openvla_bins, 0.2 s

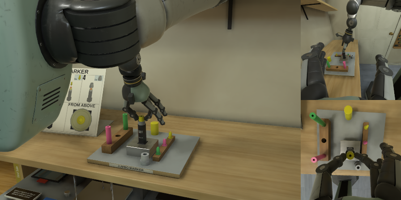R -31 58 1048, 16 79 60, 97 0 -26, 17, tips 0 -20 144, 23 78 145, 0 15 146, -23 78 145. L -358 -83 1017, 96 12 -24, -27 41 -87, 126, tips 0 76 145, 23 -74 147, 0 -74 147, -23 -74 147. Camera 519, -3 -96 -29

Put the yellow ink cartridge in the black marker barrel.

128 128 128 128 128 128 36 128 127 128 128 128 128 128 129 128 128 128 128 128 128 128 128 128 128 255 128 128 128 128 128 128 128 128 128 128 128 128
